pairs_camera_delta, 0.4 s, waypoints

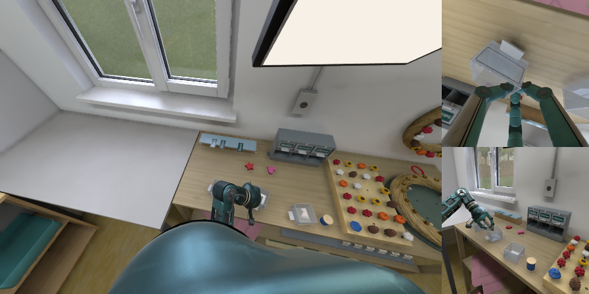R 136 204 699, 26 14 95, -88 -37 30, 0, tips 0 -10 153, 6 3 152, -6 3 152. Base. Camera 732, 0 -62 -78

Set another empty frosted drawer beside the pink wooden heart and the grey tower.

position x=+52 y=-55 z=+2 rotation rx=+0.4 ry=+0.2 rz=-0.5 grip=+15 thumb thumb_x=+0 thumb_y=+20 thumb_z=-12 index index_x=-22 index_y=-12 index_z=-18 middle middle_x=+23 middle_y=-13 middle_z=-17 | base forward=+0 left=+0 turn_left=+0.0
